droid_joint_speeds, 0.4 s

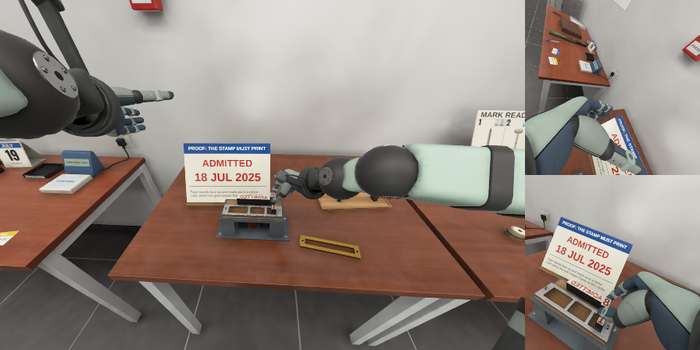R joints 152 39 59 126 47 -2 20, 463 -70 151, 8 52 -85, 99 -14 1, 4, tips 13 28 104, 13 52 105, 5 38 52, -9 36 47. L joints 170 31 68 109 81 -6 93, 478 161 380, 86 -46 -22, -34 -84 43, 81, tips 13 10 103, 18 -89 104, 3 -89 105, -11 -90 102. Torso joints 528. Base. Camera 139 -7 475, 79 -8 -61, -10 -100 0

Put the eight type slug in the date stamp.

[-0.06, -0.07, 0.06, 0.01, 0.03, 0.05, 0.08, 1.00, 0.000, 0.000, 0.000, 0.000, 0.000, 0.000, 0.000, 0.000, 0.000, 0.000, 0.000, 0.000, 0.00, 0.01, 0.00, 0.01, 0.00, 0.00, 0.01, 0.00, 0.000, 0.000, 0.000, 0.000, 0.000, 0.000, 0.000, 0.000, 0.000, 0.000, 0.000, 0.000, 0.002, 0.000, 0.000, 0.000]
